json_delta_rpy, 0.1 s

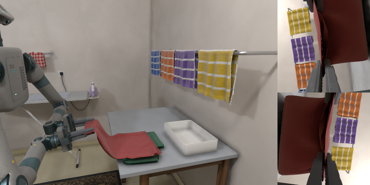R 466 -71 962, 98 12 14, -14 -2 99, 7. L 465 73 963, 98 -12 14, 14 -1 -99, 7. Base. Camera 515 -966 1392, 23 94 -24, 97 -24 0

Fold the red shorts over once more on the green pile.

{"right": {"position": {"x": 2.5, "y": 0.4, "z": 1.4}, "rotation": {"roll": -0.2, "pitch": 1.0, "yaw": 0.0}, "grip": 0.04}, "left": {"position": {"x": 2.5, "y": 0.3, "z": 1.0}, "rotation": {"roll": 0.1, "pitch": 0.8, "yaw": 0.0}, "grip": 0.03}}
